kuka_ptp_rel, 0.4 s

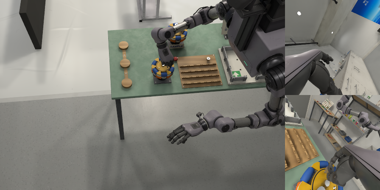R joints -12 40 114 75 -93 -83, 298 -328 967, 0 0 -100, -19 98 0, 9, tips 14 29 124, 22 62 125, 5 45 63, -12 43 56, -28 40 51. L joints -18 8 125 158 25 -167, 484 216 1095, 72 25 -65, -69 13 -71, 96, tips 15 12 123, 26 -105 124, 5 -106 125, -16 -106 122, -40 -102 103. Torso joints 632. Base. Camera 877 718 2556, -19 -48 -86, -94 35 1

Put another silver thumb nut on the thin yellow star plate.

R: PTP_REL {A1 0.05, A2 -1.09, A3 -0.73, A4 -1.03, A5 -0.26, A6 -0.79}
R: GRIP(0.0)
R: SET_index({index_x 0.0, index_y -1.0, index_z -0.5})
